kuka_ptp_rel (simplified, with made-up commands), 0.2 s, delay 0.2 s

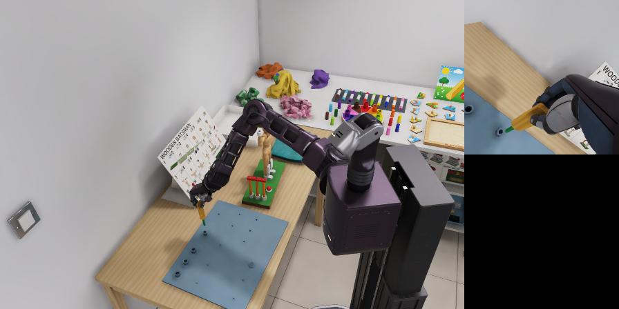R joints -64 130 21 101 43 -41 113, 518 -352 187, 1 0 -100, 86 -51 1, 4, tips 13 31 104, 19 48 105, 5 47 105, -8 35 48, -18 34 44. Torso joints 720. Base. Camera 392 758 1335, -1 -77 -63, -99 8 -8

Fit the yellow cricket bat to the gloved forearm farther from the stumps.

PTP_REL {A1 -0.64, A2 -0.07, A3 0.25, A4 -0.36, A5 -0.42, A6 0.14, A7 0.21}
GRIP(0.0)
SET_torso({t1 17.9})
